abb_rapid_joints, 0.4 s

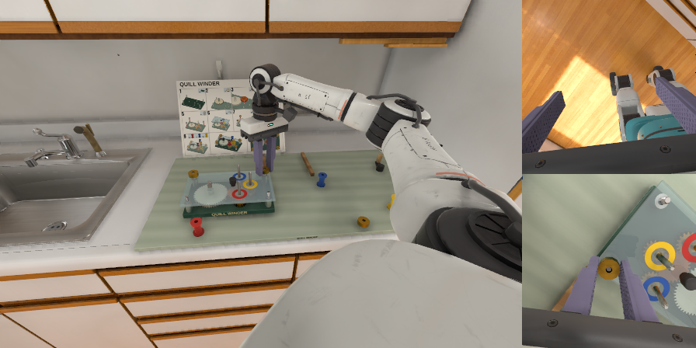R joints 90 72 -79 81 -92 100 -155, 459 -504 80, 0 0 -100, 28 96 0, 29. L joints 142 48 -105 117 131 -97 67, 319 192 244, 0 0 -100, 0 -100 0, 128. Torso joints 383. Base. Head -51 35. Camera 125 -69 445, 51 -64 -57, -78 -62 0
T_ROB_R: MoveAbsJ [89.8,72.0,-79.4,81.0,-91.6,100.3,-154.8], vmax, fine, tool0;
T_ROB_R: g_MoveTo 29.1;
T_ROB_L: MoveAbsJ [142.0,48.2,-105.0,117.4,131.2,-96.8,67.2], vmax, fine, tool0;
T_ROB_L: g_MoveTo 128.0;
Set_torso [383.3];
Set_base [0.0,0.0,0.0];
Set_head [-51.4,34.9];

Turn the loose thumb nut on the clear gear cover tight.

T_ROB_R: MoveAbsJ [89.3,72.1,-78.8,81.0,-91.7,100.4,-138.2], vmax, fine, tool0;
T_ROB_R: g_MoveTo 0.2;
